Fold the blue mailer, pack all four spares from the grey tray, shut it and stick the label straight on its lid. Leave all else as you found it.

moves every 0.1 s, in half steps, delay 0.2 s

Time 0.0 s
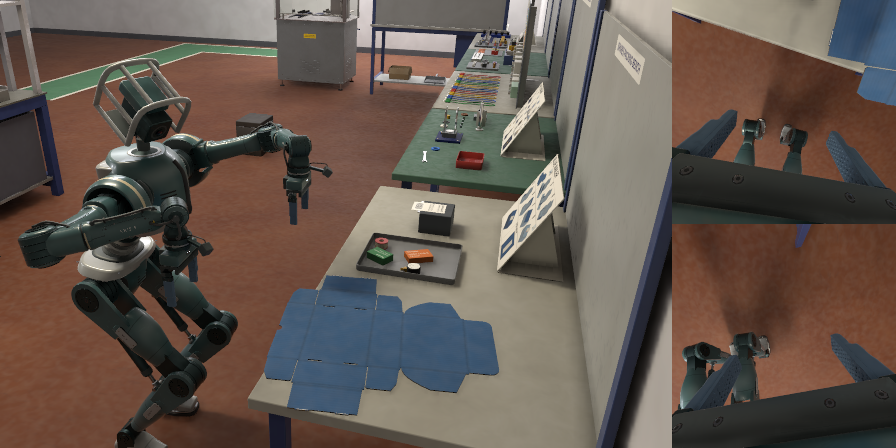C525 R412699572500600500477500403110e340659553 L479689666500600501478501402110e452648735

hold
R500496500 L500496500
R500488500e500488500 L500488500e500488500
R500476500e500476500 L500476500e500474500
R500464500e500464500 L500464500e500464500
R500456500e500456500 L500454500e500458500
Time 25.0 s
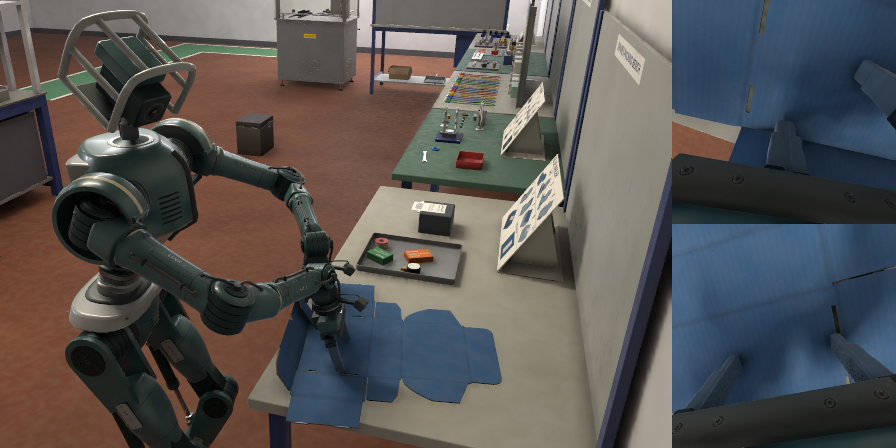C525 R513725546527596496487499401109e457655488 L493724580501600500491500400000e472657651

hold
hold
hold
L504504501
L517504507
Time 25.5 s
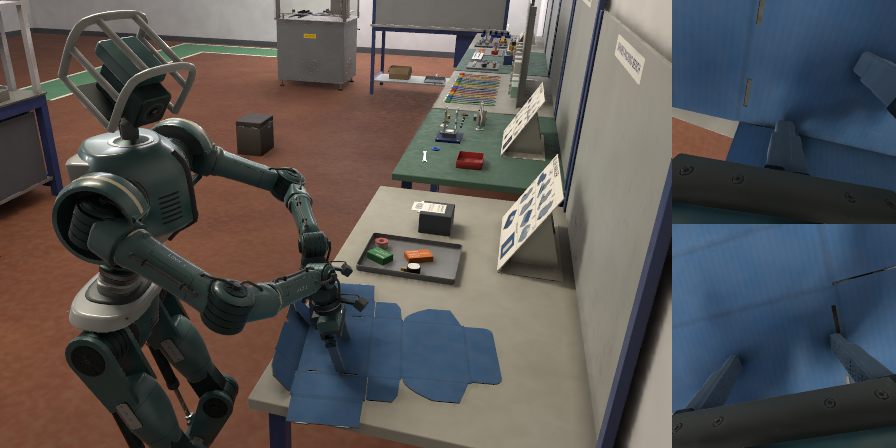C525 R513725546527596496487499401109e457655488 L492724579500600500491500400000e472657650

L532504517
L548502533496500499500
L552502548490500500500
L543504561487500501500
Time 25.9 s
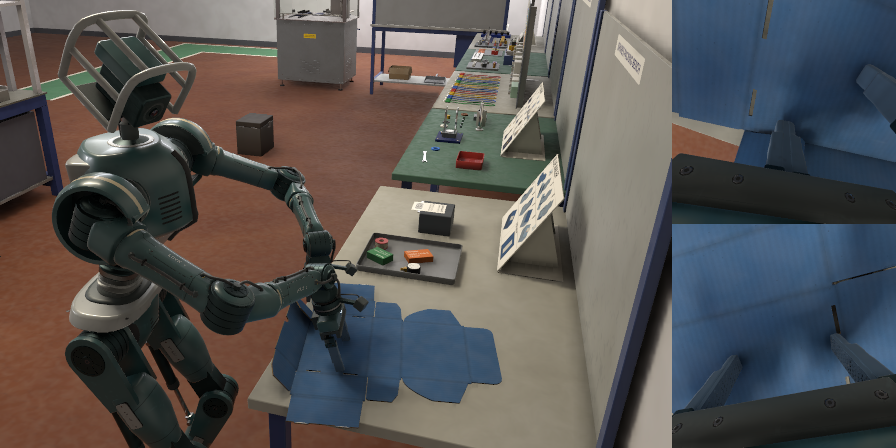C525 R513725546527596496487499401109e457655488 L497724583500600499491499400000e472656653

L528502568487500501500e475486568
L515494566488500499500
L516486562491500499500
L539478549
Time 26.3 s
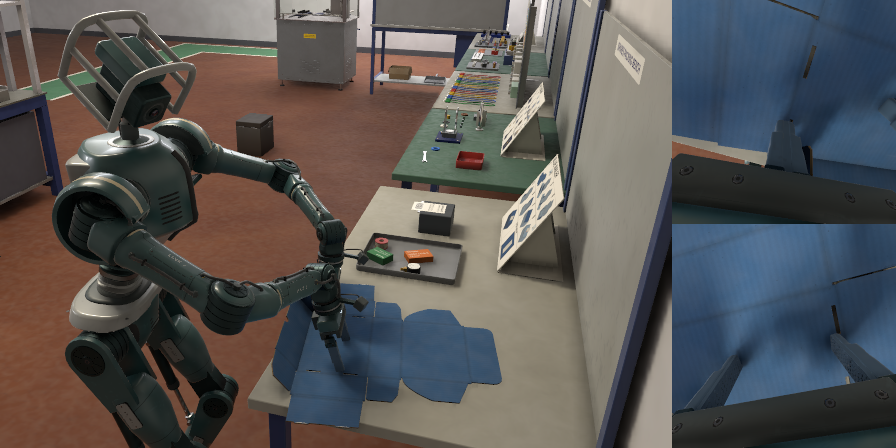C525 R513725546527596496487499401109e457655488 L503724597500599489491489401000e467654666

L572470537502500497500
L594474528508500491500
L604484525512500489500
L608490526515498489500
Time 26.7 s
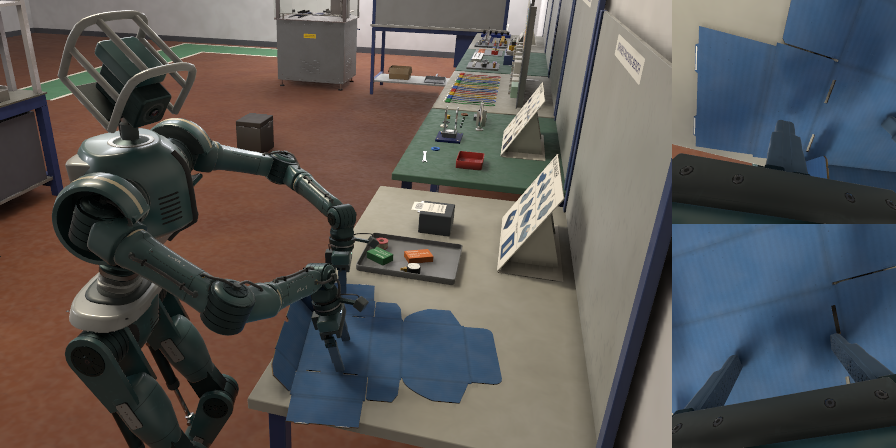C525 R513725546527596496487499401109e457655488 L516718606504599490490490401000e467650668

L603496522515498489500e531482448
L587518518512498489500
L563540511508500491500
L533556505
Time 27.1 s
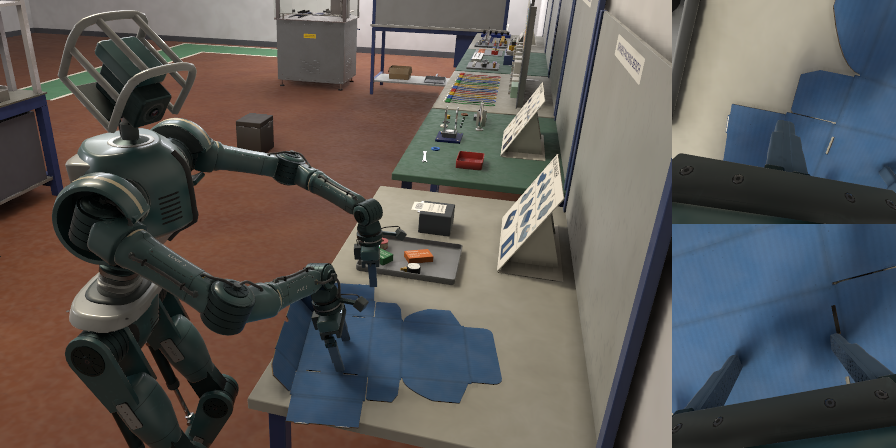C525 R513725546527596496487499401109e457655488 L536717611512599499491500400000e473648658

L513556499
L504544498
L504526498
hold
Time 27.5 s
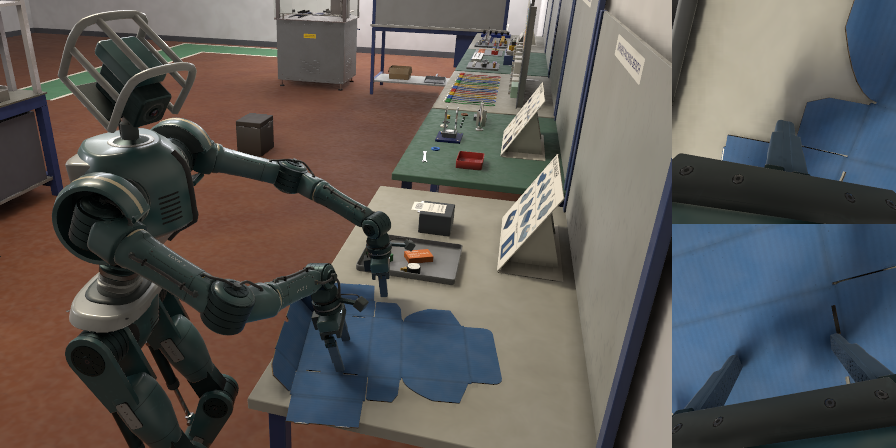C525 R513725546527596496487499401109e457655488 L540727612514599501491502400000e474652652

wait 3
L503506499
L503508499
hold
hold
L503508495502500501500
L504508491
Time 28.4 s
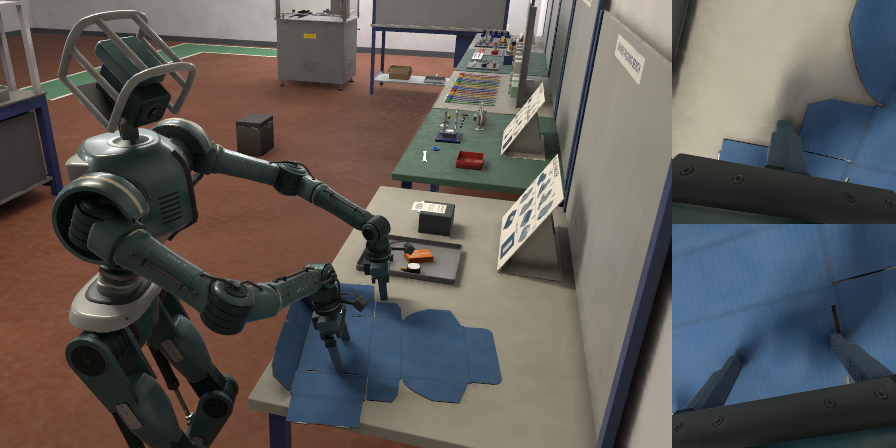C525 R513725546527596496487499401109e457655488 L540728612514599501491502400000e473653652

L506508485502502501500
L507508478
L509508477
L507508478
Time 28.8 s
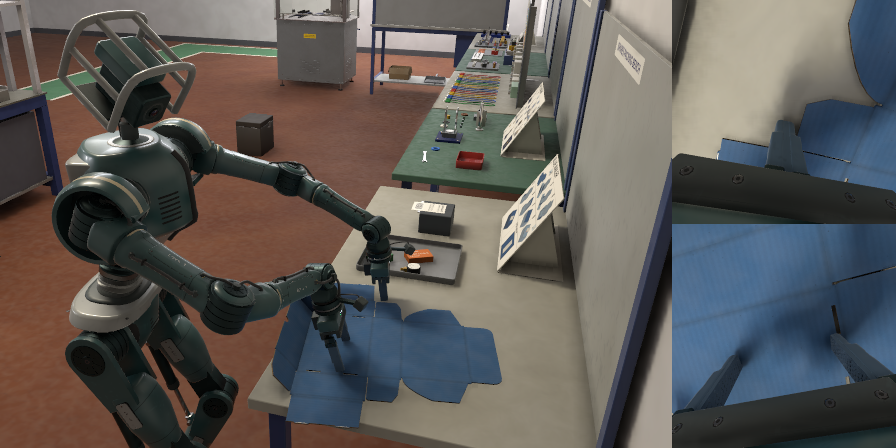C525 R513725546527596496487499401109e457655488 L541728611514599502490504401000e474653650

L506508485
hold
L506504485496500499500
L506502485491500499500
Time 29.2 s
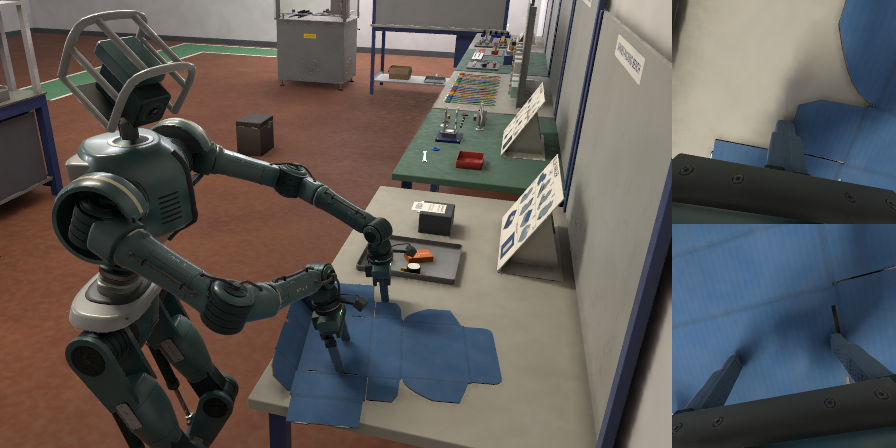C525 R513725546528596496487499401109e457655488 L541728609514599503490504401000e475653648

L506496485483500500500
L504490483474502502500
L502486482469502503500
L502486480463500504500
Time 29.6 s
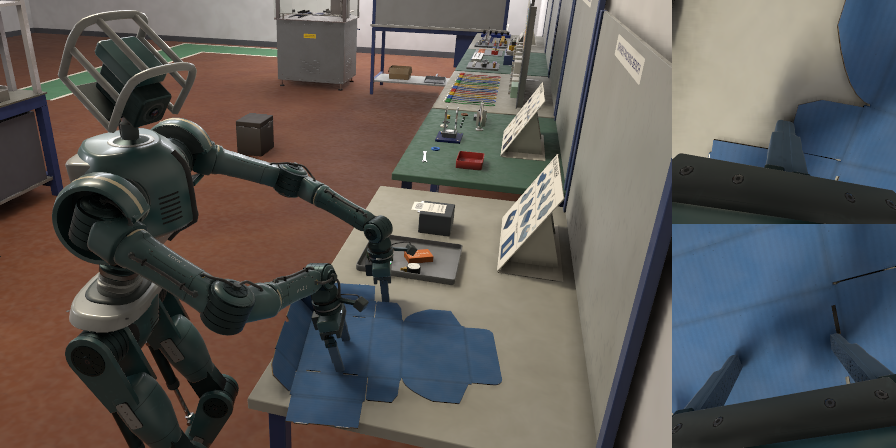C525 R513725546527596496487499401109e457655487 L541726609513599493490495401000e473653651

L503486478461500504500
L501486474462502503500
L500484468469502503500
L499478458479500502500e499498504
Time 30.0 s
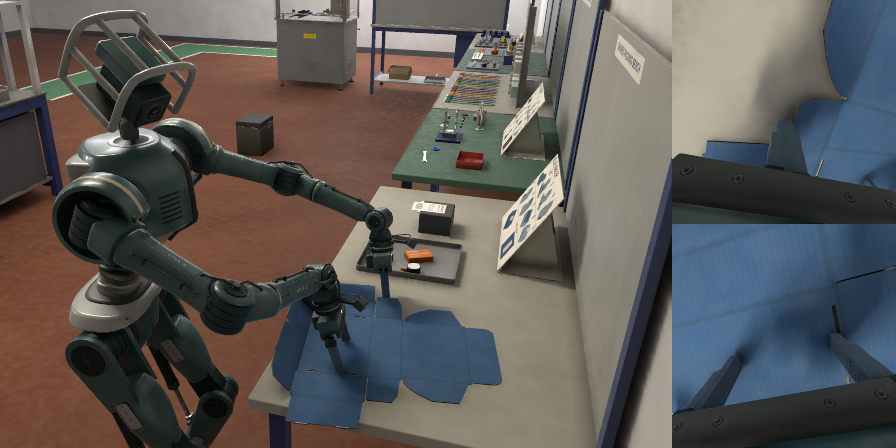C525 R513725546527596496487499401109e457655487 L541723608511594469491470405000e470655657

L497472447494500501500
L494468438510502500500
L499472448524500500500
L498482453533500498500
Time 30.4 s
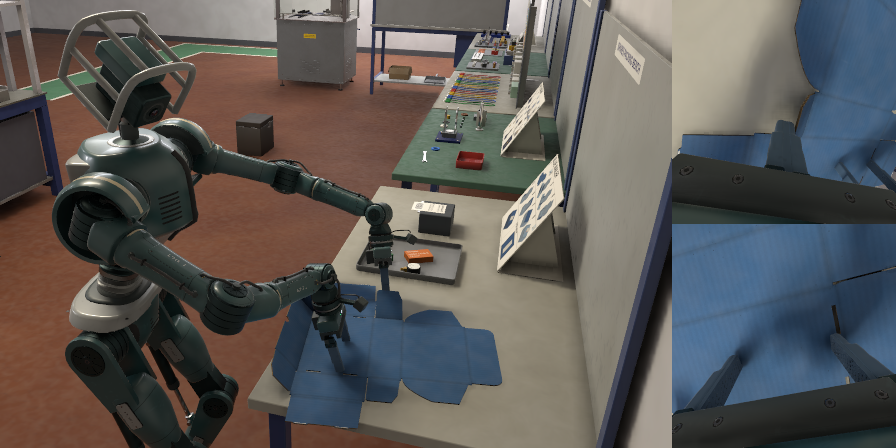C525 R513725546527596495486499401109e457655488 L540716599511593465490466406000e472653656

L499492456536500498500
L499498456534500497500
L500508451528500498500
L499520446521500498500
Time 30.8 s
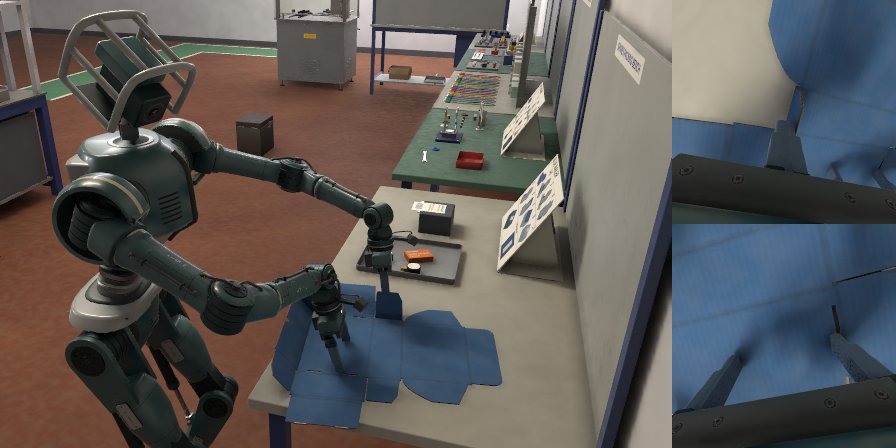C525 R513725546527596495486499401109e457655488 L540713590513599489490490401000e477648645

L498536443513500499500
L497550447
L498554460
L501546474
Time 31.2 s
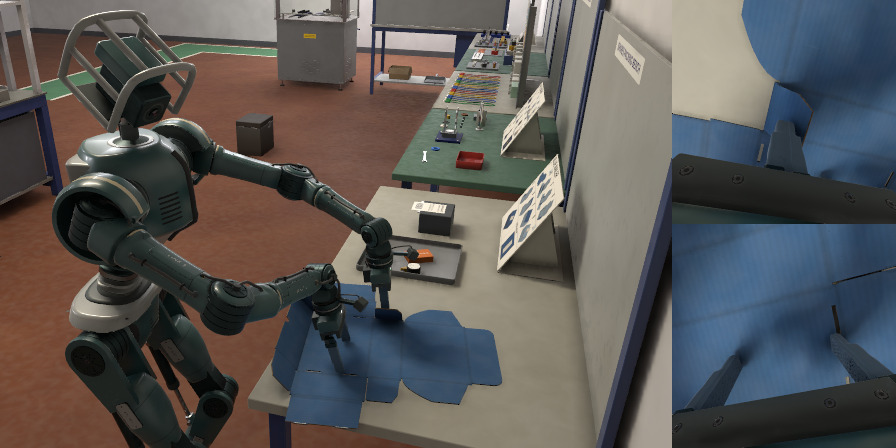C525 R513725546527596495486499401109e457655488 L539718579514599499490501401000e478650630

L505510489
L507470500499500502514e508478510
L510444510
L511440515
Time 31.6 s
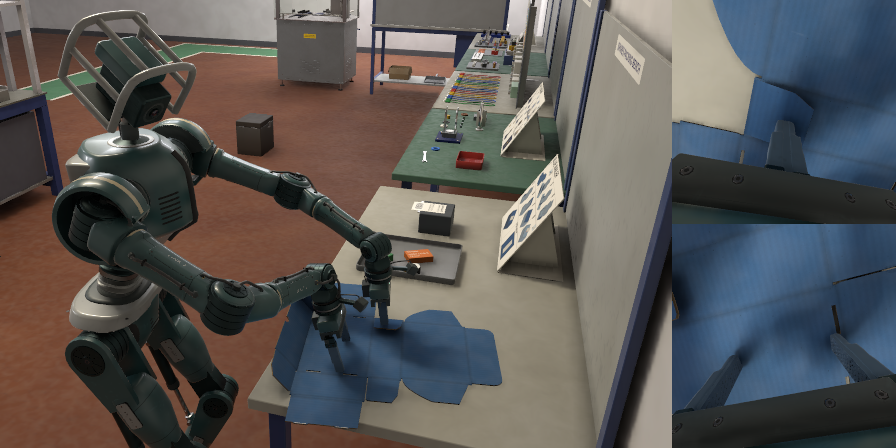C525 R513725546527596495486499401109e457655488 L539720576514599499490500401000e478650627

L515452517
L517464521500500500526
L517474524
L518478527
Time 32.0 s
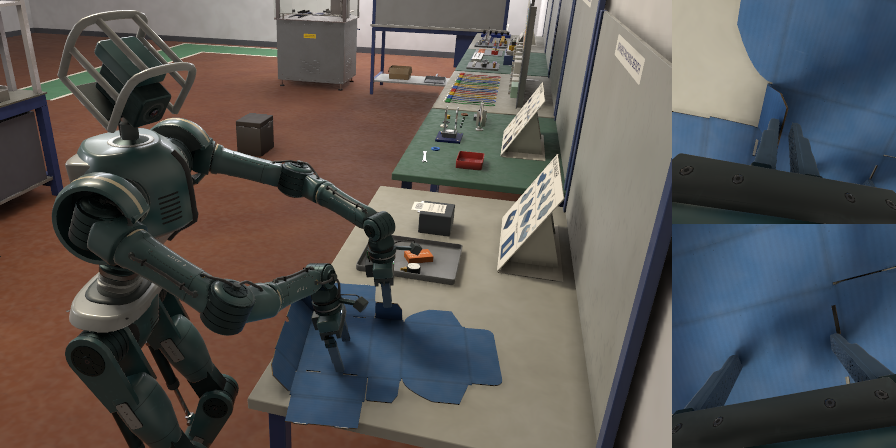C525 R513725546527596495486499401109e457655488 L541709580514599499490500401023e479645632

L521496534
L521518536502500501496
L518544527
L513558509499500502489
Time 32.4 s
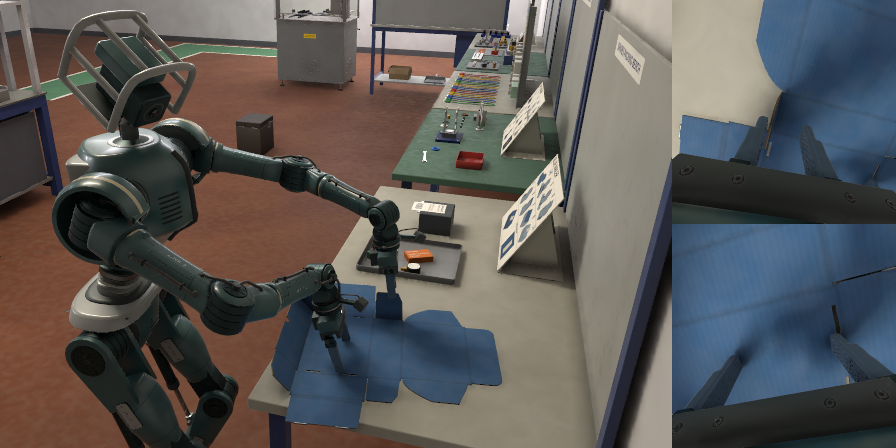C525 R513725546527596495486499401109e457655488 L544707587514599499490500401037e480644635

L511556498
L509542497
L505524496
hold
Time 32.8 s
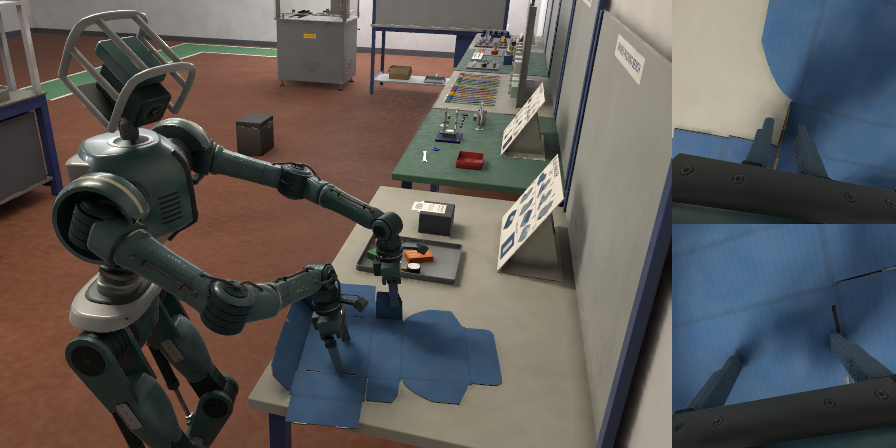C525 R513725546527596495486499401109e457655488 L546717588513599498490500401026e479648631

hold
L504504501502500501474
hold
hold
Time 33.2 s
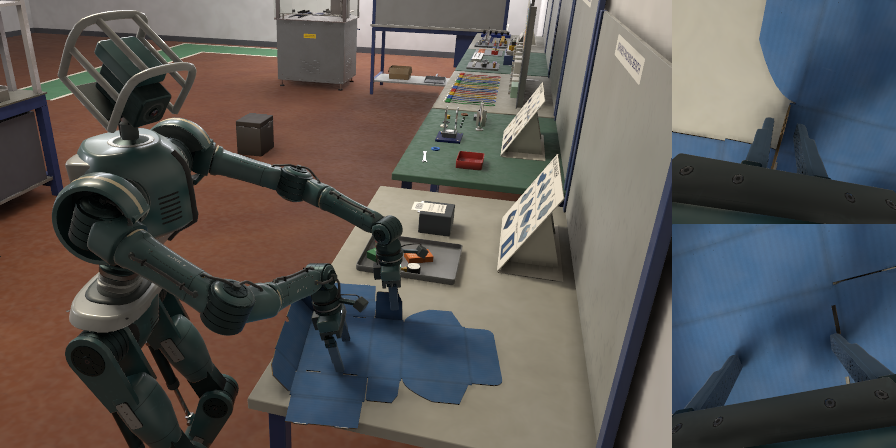C525 R513725546527596495486499401109e457655488 L546717588514599499490500401021e478649631

L503504499500500500500
hold
hold
hold
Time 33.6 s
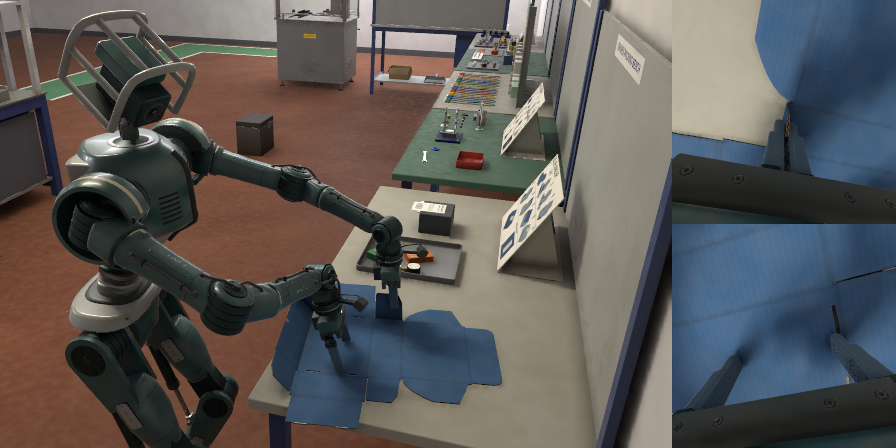C525 R513725546527596495487499401109e457655488 L545717587514599497489499401002e478649631

hold
L497500508504496498500
L487492508503496495500e502492536
L473484508502498497500e499488550
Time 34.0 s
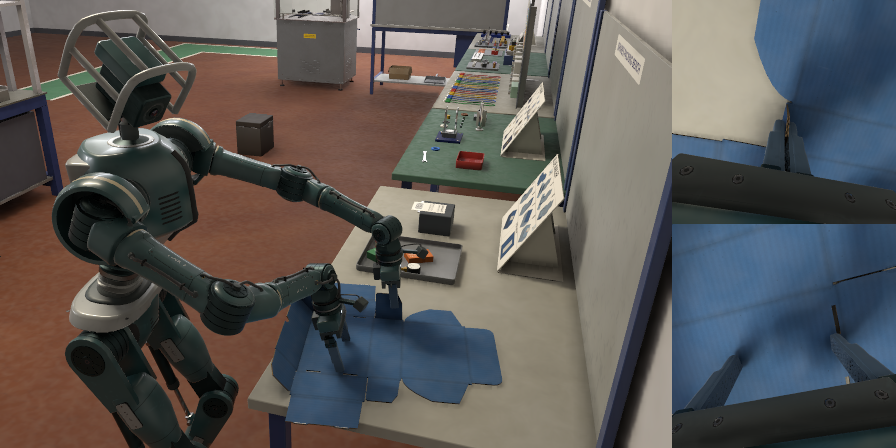C525 R513725546527596496487499401109e457655488 L545717587515599497489499401002e478649633

L459478506502498497500e494490559
L449478504499500497500e494490559
L443484502499502497500
R503502499500500500500 L504504498500500500500
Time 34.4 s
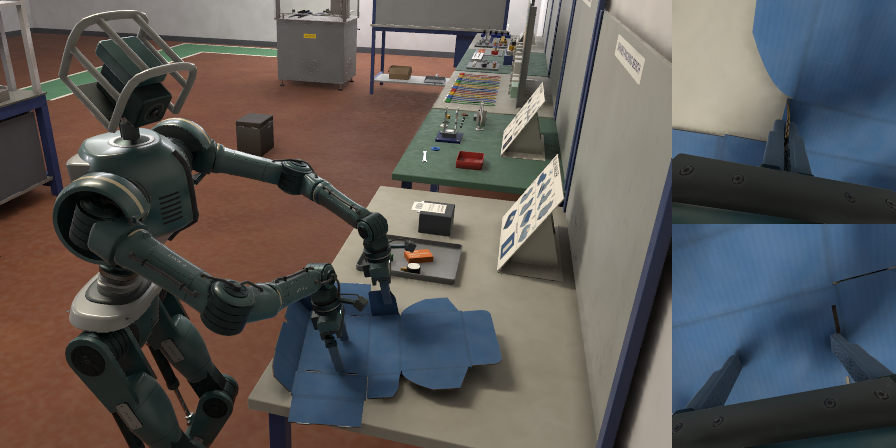C525 R512725546527596497490500400109e457655487 L539714589524597498491500400002e477647646

hold
R504502501503498499500
L508502498
R502502501503498499500
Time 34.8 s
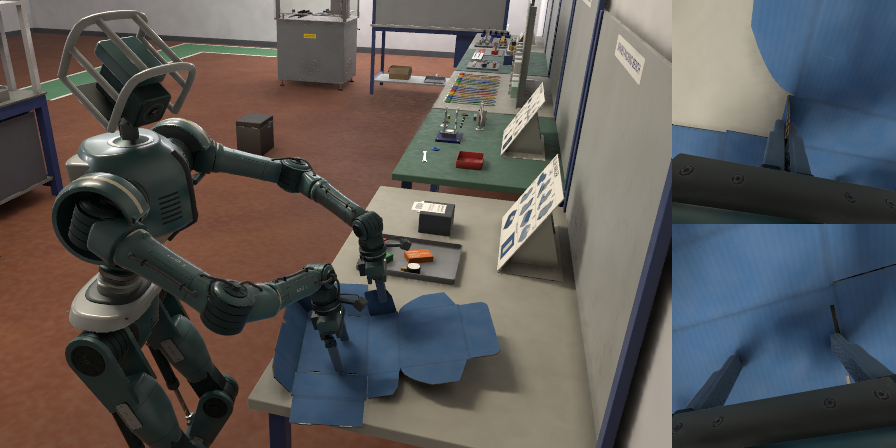C525 R513725546526596496490499401110e457655487 L538714589522598499492501400002e477647645

hold
R500504500500500500495 L502502501501500498504
R500508500
R500514500
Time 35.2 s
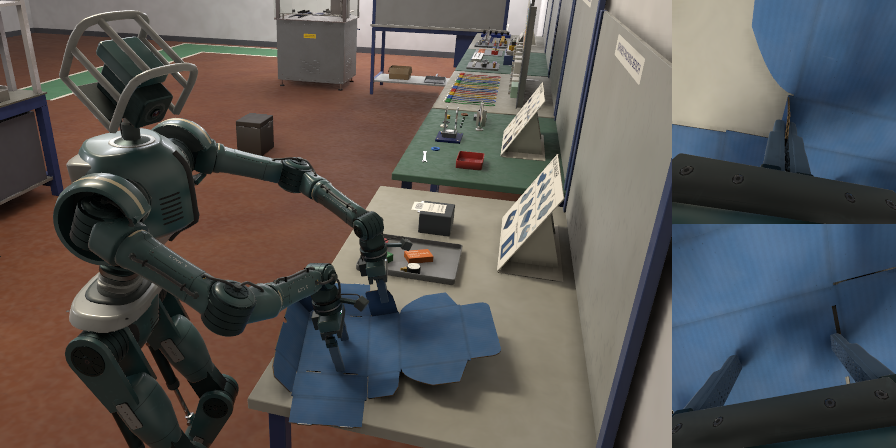C525 R513725546526596497491499400109e457655487 L539714589523597498491500400002e477647645

R500520500502500501495 L493500503501498496500
R500526500 L483496503499498494500
R498528499502502501495 L469494503499498494500
L456494501499500497500
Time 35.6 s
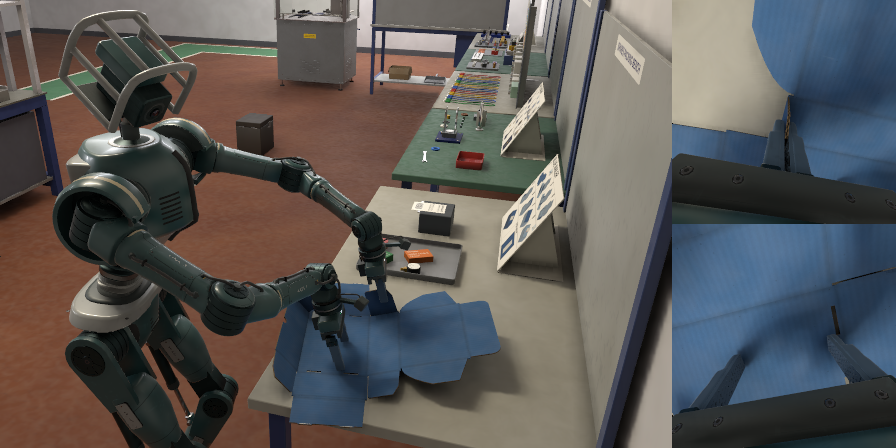C525 R513725546526596497491499400102e457655487 L538714590526597499493501400002e477648647

R501528498502502501495 L449498497498502499504
L446504494497504501504
R501528498503502499495 L444514493497504501500
L444524493499504502500
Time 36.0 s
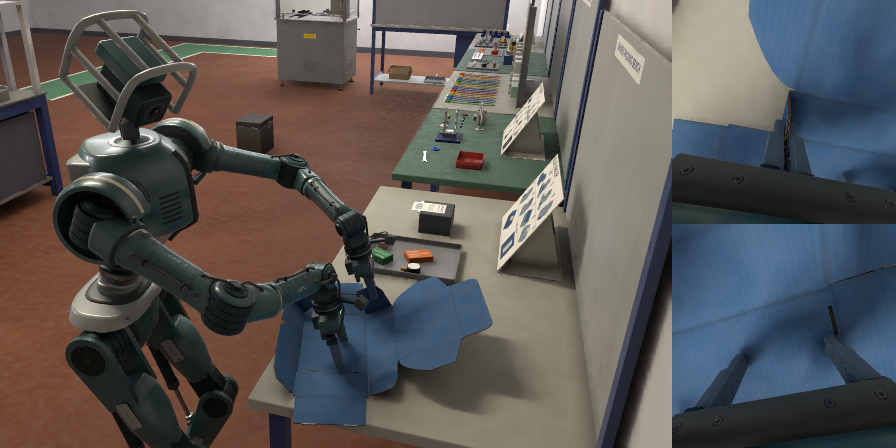C525 R513725546526597497492499400094e457655488 L530713591533594500495501400003e474648655

R501528498501502498495 L446536494498506503500
L447546495498506503500
R500528500502502501495 L457550495498506506504e490516510
L467550495500504507500
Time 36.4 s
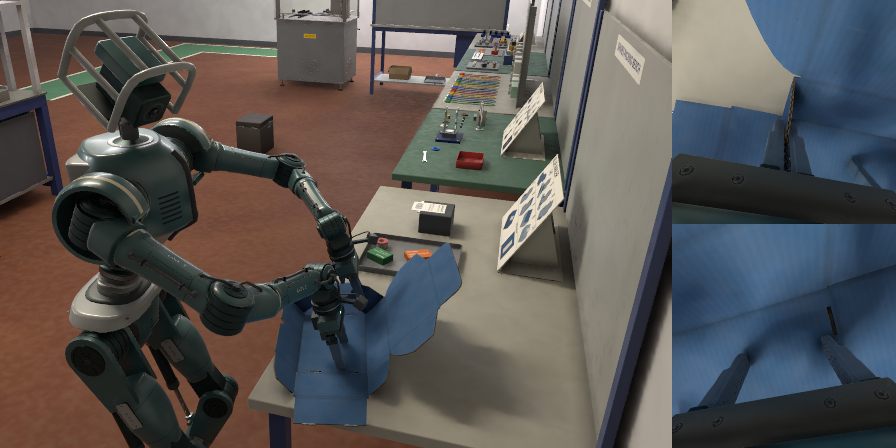C525 R513725546528596497491499400089e457655487 L521714592538592499495501400003e471650660

R500528500502502504495 L480540494
hold
R500528500502502501495
L499522494498504506500
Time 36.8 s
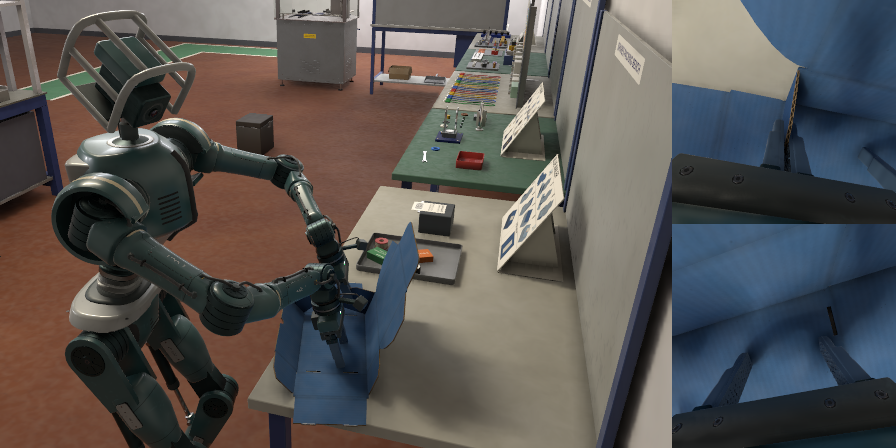C525 R513725546527596497491499400083e457655487 L517718591538593499495501400003e471651660

R500528500502500501495
hold
R500528500502500504495
hold
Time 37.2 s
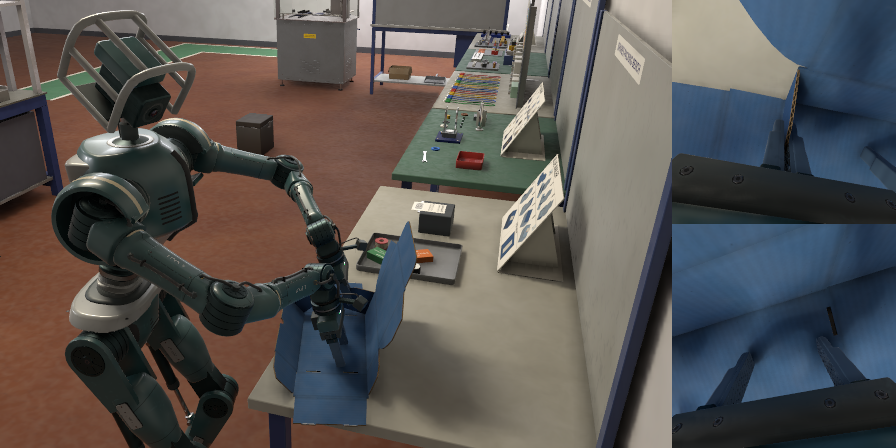C525 R513725546528596496491499400077e457655487 L517718591538593499495501400003e471651660

R500528500502500501495
hold
R500528500503500502495
hold
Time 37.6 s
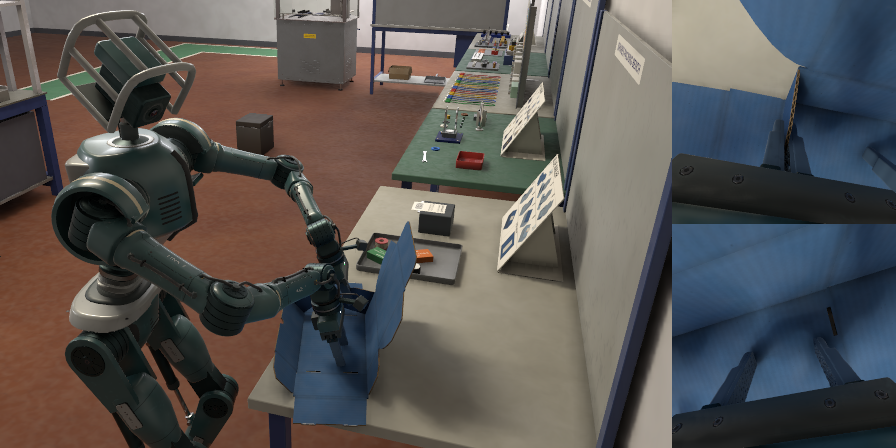C525 R513725546528596497491499400071e457655487 L517718591538593499495501400003e471651660

R499528502501500503495
hold
R499528502503500502495
hold
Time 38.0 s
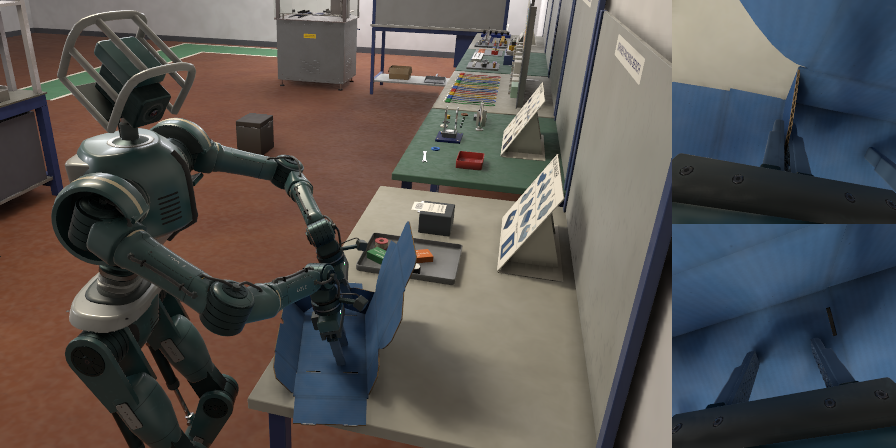C525 R513725546527596496490499400064e457655488 L517718591538593499495501400003e471651660

R498528499501500503495
hold
R499528502503500502495
hold
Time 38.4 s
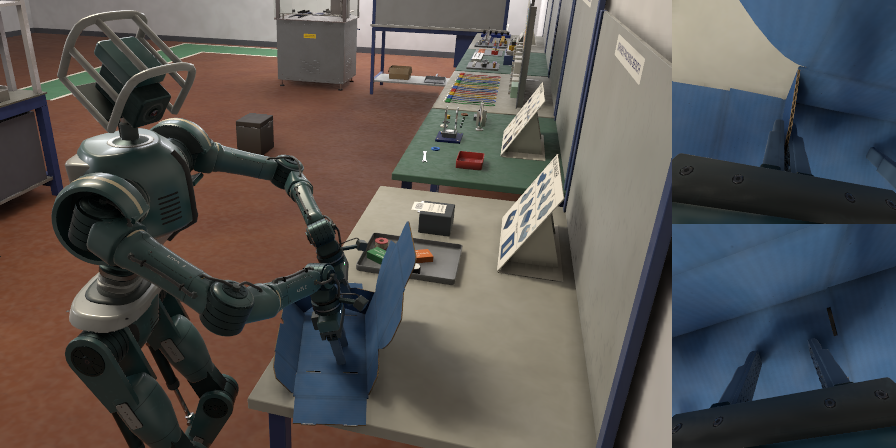C525 R513725546527596496490499400058e457655488 L517718591537593499495501400003e471651660

R498528499501500503495
R498528499501500503500
R499528502501500503495
hold
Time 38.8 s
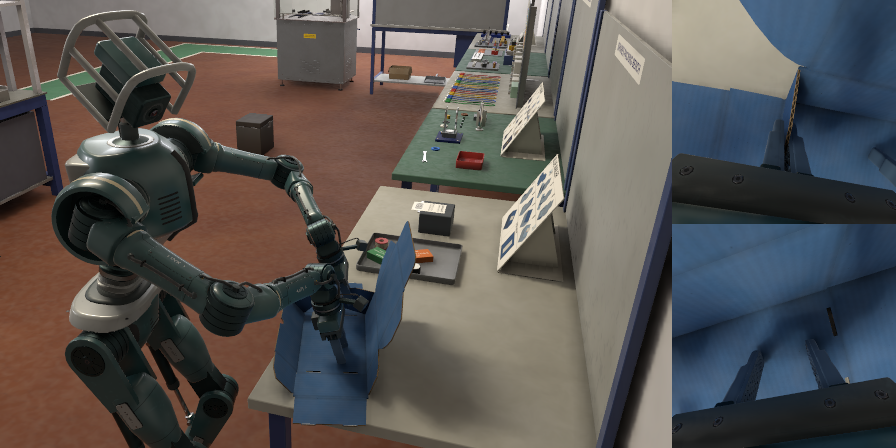C525 R513725546527596496490499400052e457655487 L517718591537593499495501400003e471651660

R499528502503500502495
hold
R498528499501500503495
R497528501501500503500
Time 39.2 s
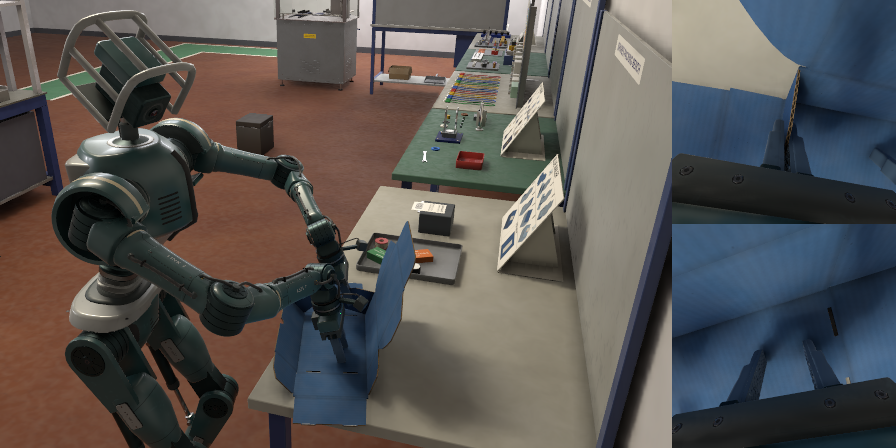C525 R513725546527596497490500400046e457656487 L517718591537593499495501400003e471651660

R497528501503500502495
hold
R498528499501500503495
hold
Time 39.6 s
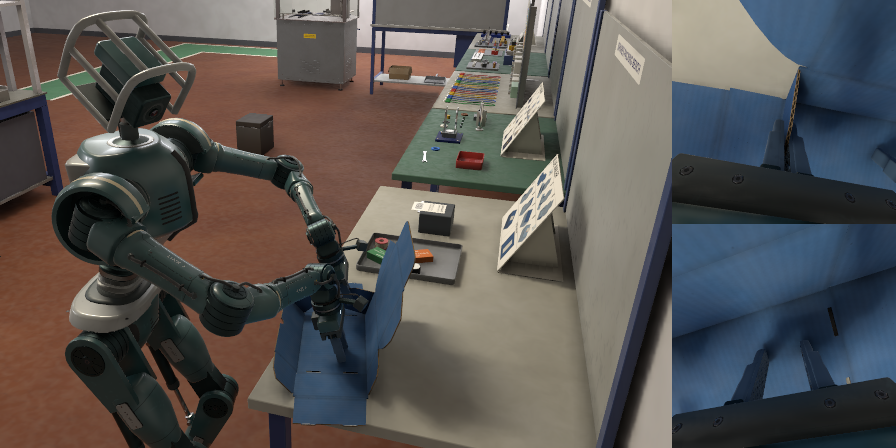C525 R513725546528596497490500400040e457656487 L517718591537593499495501400003e471651660

R499528502501500503495
hold
R499528502503500502495 L501520496
hold
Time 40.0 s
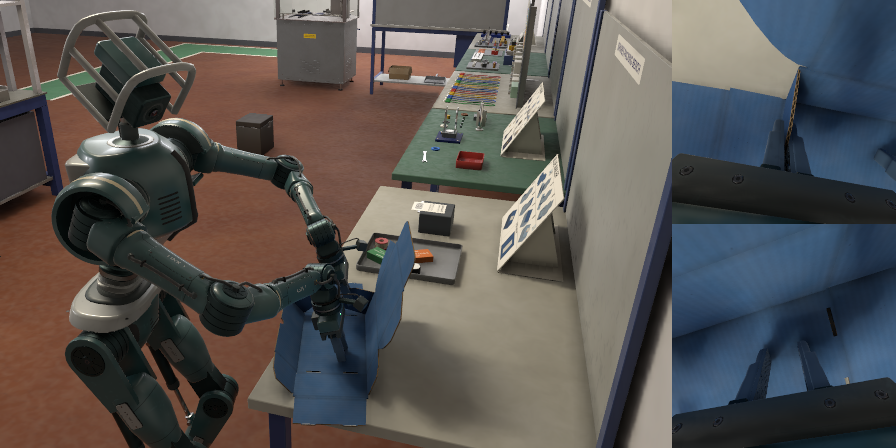C525 R513725546527596496490499401034e457656487 L517718591537593499495501400003e471651660

R497528501501500503495
hold
R498528503501498503495
hold
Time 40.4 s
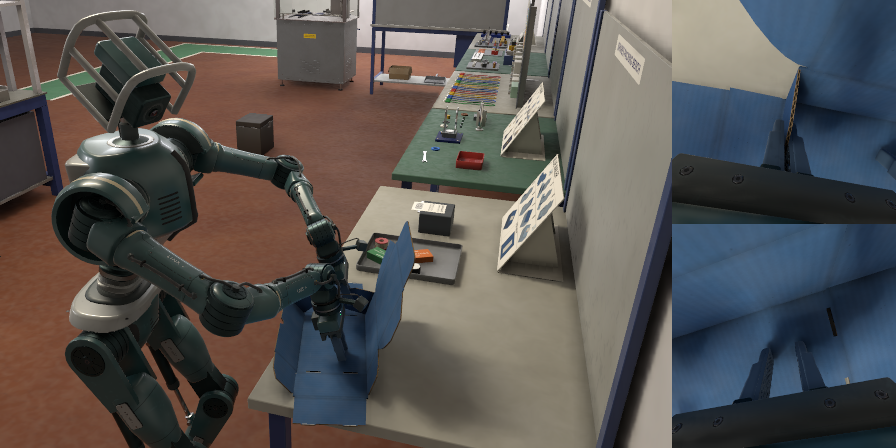C525 R513725546527596496490499401028e457656487 L517718591537593499495501400003e471651660

R497528501502500504495
hold
R497528501501500503495
hold
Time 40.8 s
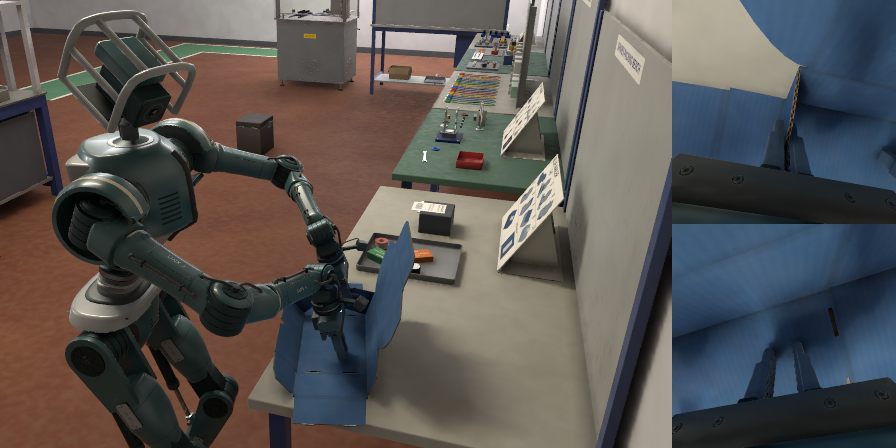C525 R513725546527596497490500400022e457656487 L517718591537593499495501400003e471651660

R497528501501500503495
hold
R497528501501500503495
hold
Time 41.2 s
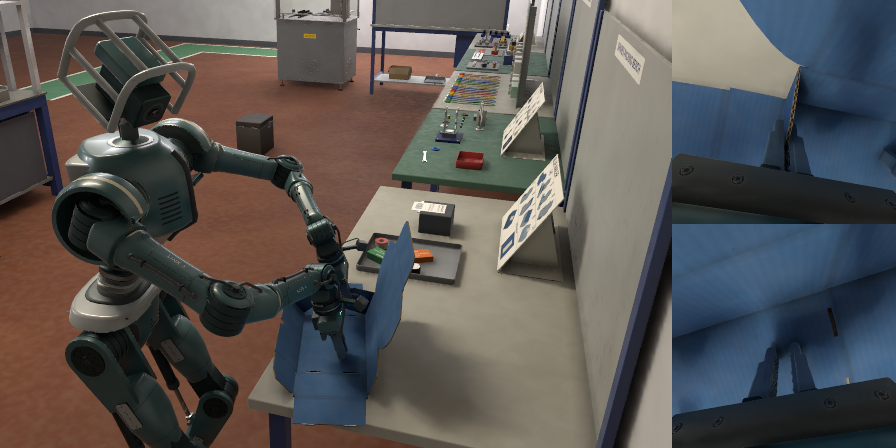C525 R513725546527596497490499400016e457656487 L517718591537593499495501400003e471651660

R497528501502500504496
hold
R497528501501500503497
hold
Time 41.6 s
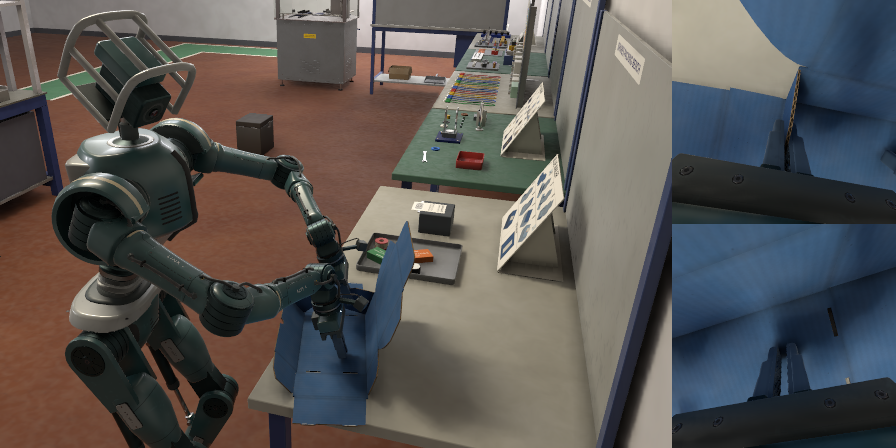C525 R513725546527596497490500401009e457656487 L517718591537593499495501400002e471651660

R498528503501500503540
R498528503501500503540 L497524498499502504500
R498528503502498501540 L493526500499500504500
R497528501501498503540 L487532501498496503500
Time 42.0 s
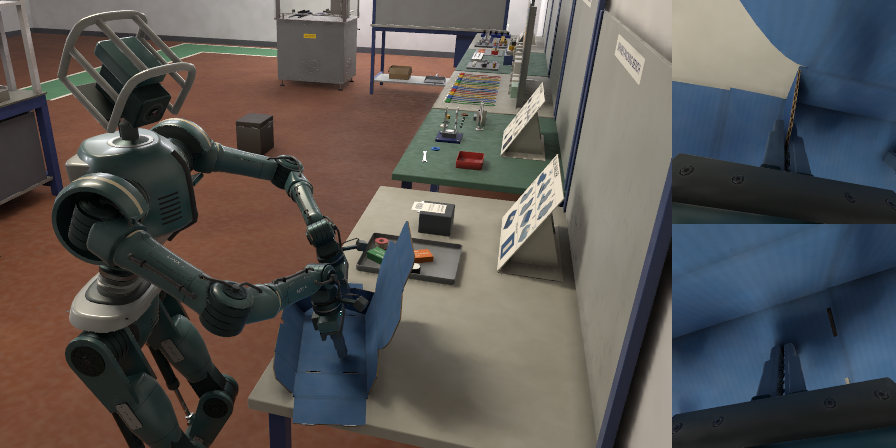C525 R513725546527596497490499401010e457656487 L517718591538593499495501400003e471652660

R497528491499502504540 L483536503499494504500
R497528483498502503540 L485540504500494507500
R496530478498502503540 L489544505500496510500
L497540505499496512500
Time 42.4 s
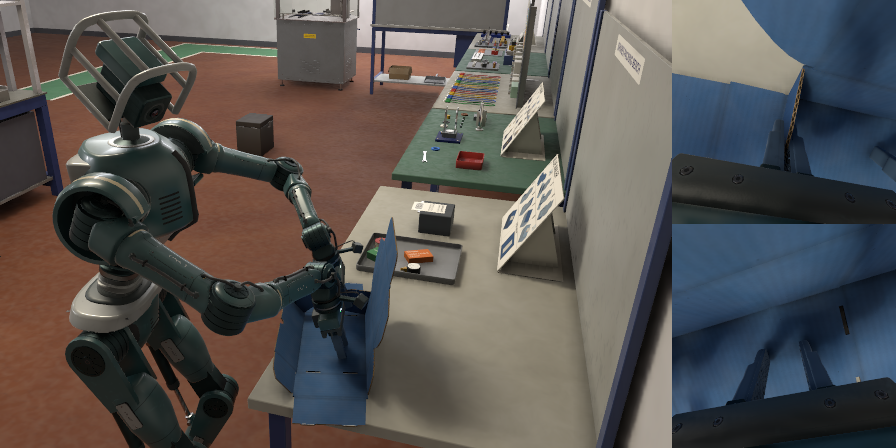C525 R513725549528596499491501400047e457656488 L514721591539592499497501400003e470654661

R498528482498502503500 L501536506500496510504
R498520479 L503536507
R496506478 L503536507
R495486475499500502500e495484475
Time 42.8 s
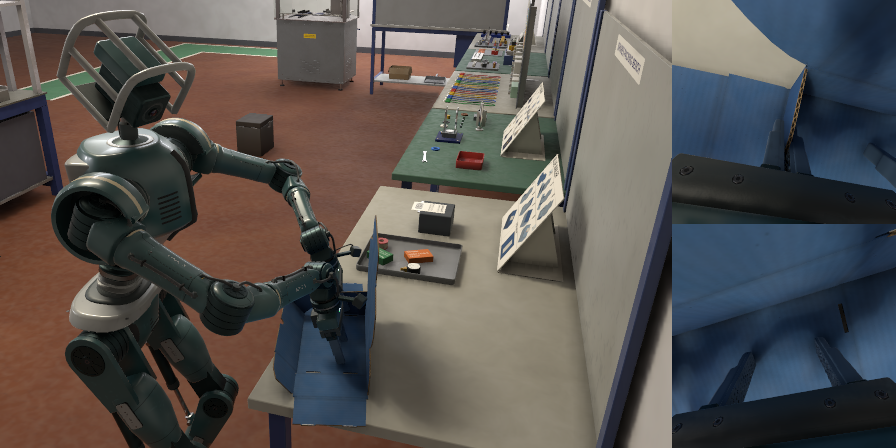C525 R512725548528596498491500400076e457656488 L514723591538592499498500400003e469655660

R495468472501498498494e493474464
R497458462502496494500
R497462444501494491500
R500468437501492488494
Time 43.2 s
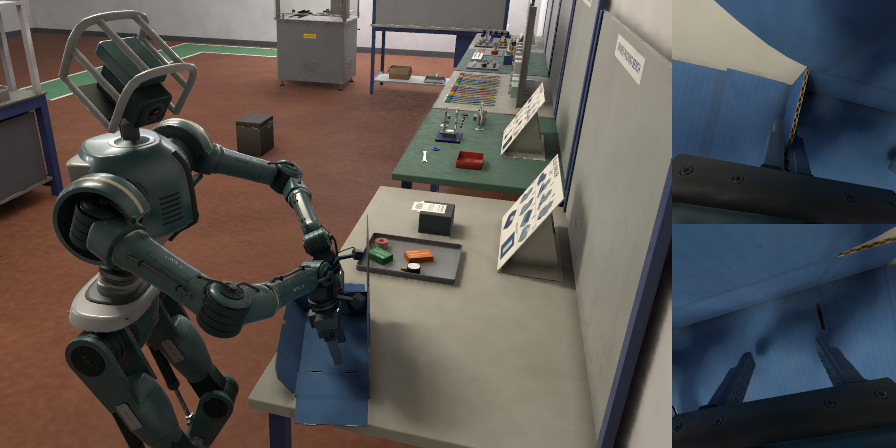C525 R511719541529596498492500400071e455652480 L514725591536593499498500400002e470655660

R502470433499494487500
R509476434498496489494
R518482432500496490500
R529488430501498488494e468482459
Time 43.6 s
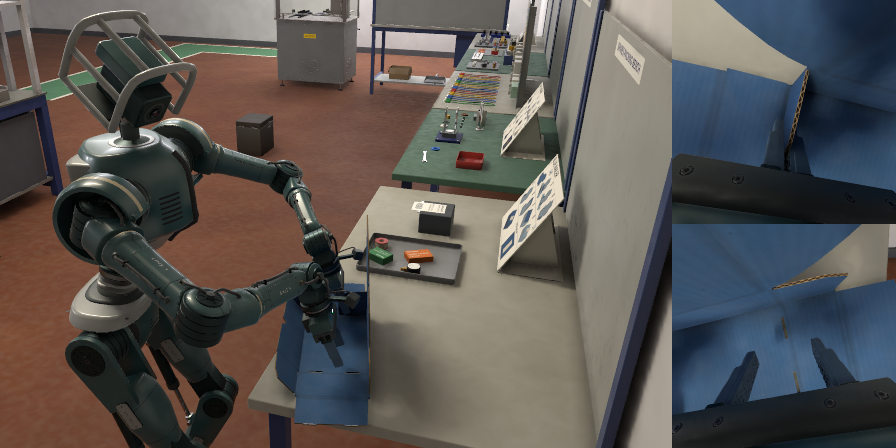C525 R511712527538593499497500400059e448648467 L514725591536593499498500400002e469655660

R535494432499500487500
R536496433499500487494
R534496436500500490500
R529498447498500492494
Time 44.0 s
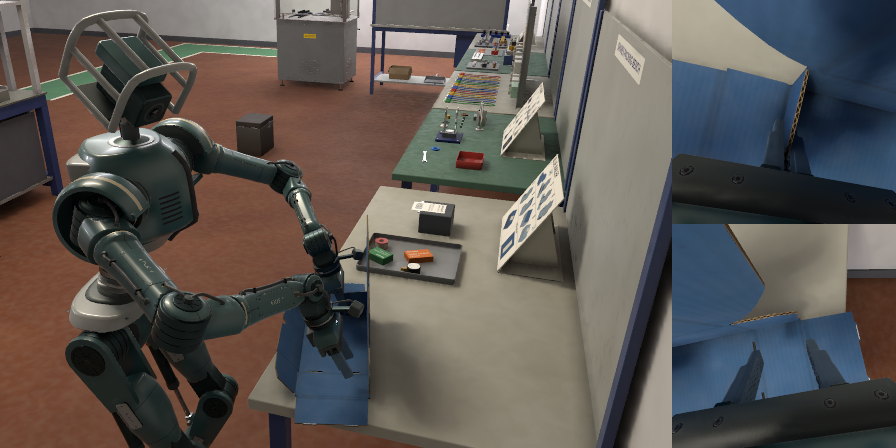C525 R517710512546589500498501400047e441645460 L514725591536593499498500400002e469655660

R519500465500500493500
R511500484501500496494
hold
R502502501499500502494
